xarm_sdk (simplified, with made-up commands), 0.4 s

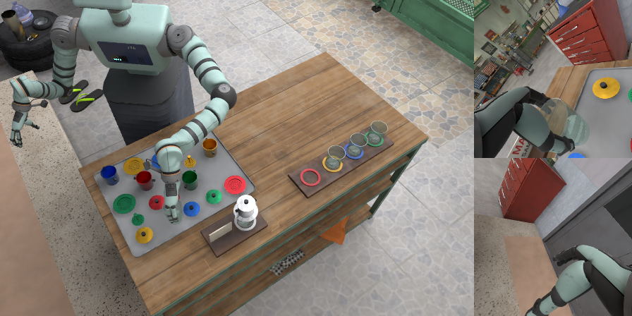R 425 -368 794, 0 0 -100, 94 -33 0, 81, tips 13 -10 103, 18 89 104, 3 90 105. L 709 290 865, 1 0 -100, -97 -23 -1, 58, tips 13 -5 104, 18 -79 107, 3 -72 105. Base. Camera 1236 559 1961, -57 -6 -82, -11 99 0
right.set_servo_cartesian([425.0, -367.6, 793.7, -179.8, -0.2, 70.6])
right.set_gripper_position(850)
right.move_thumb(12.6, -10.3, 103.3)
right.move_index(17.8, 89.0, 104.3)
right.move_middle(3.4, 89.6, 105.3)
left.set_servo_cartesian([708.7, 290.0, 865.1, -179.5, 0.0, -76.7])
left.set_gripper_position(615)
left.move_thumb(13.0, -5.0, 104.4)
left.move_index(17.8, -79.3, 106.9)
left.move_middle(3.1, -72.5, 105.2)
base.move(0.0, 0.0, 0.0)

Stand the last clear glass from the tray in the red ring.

right.set_servo_cartesian([424.7, -367.0, 794.1, -179.8, -0.1, 70.6])
left.set_servo_cartesian([633.7, 387.0, 889.7, -180.0, 0.1, -64.8])
left.set_gripper_position(454)
left.move_thumb(13.2, -24.5, 102.7)
left.move_index(17.2, -72.4, 107.9)
left.move_middle(3.4, -61.3, 103.3)
base.move(0.1, -0.1, 0.0)
